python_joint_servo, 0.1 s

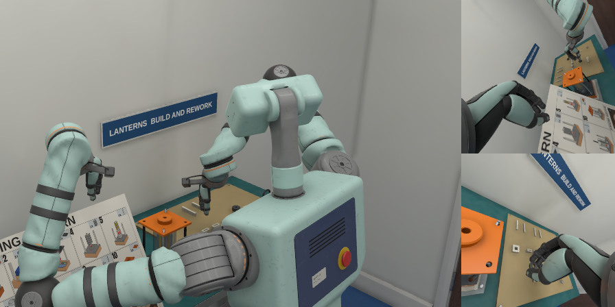R joints 129 54 -106 137 -132 108 -68, 396 -142 167, 0 -1 -100, 75 -67 1, 11, tips 13 26 104, 20 49 105, 6 50 105. L joints 60 52 8 123 139 -132 59, 426 200 323, 10 -14 -99, -58 80 -17, 9, tips 13 -29 105, 18 -50 105, 4 -50 106. Torso joints 202. Base. Camera -573 1013 957, 57 -73 -39, -78 -63 5
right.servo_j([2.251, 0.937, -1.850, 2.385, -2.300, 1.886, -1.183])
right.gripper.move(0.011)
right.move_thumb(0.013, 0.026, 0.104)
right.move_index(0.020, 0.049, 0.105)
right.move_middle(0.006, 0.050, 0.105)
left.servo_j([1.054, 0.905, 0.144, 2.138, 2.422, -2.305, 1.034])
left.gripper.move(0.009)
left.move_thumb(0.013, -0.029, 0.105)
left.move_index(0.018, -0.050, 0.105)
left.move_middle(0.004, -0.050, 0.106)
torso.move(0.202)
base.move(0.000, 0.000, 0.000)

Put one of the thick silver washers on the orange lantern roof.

right.servo_j([2.275, 0.816, -1.779, 2.310, -2.263, 1.858, -1.232])
right.gripper.move(0.000)
right.move_thumb(0.013, 0.033, 0.103)
right.move_index(0.019, 0.046, 0.104)
right.move_middle(0.005, 0.046, 0.104)
left.servo_j([1.053, 0.904, 0.146, 2.138, 2.422, -2.305, 1.034])
left.gripper.move(0.008)
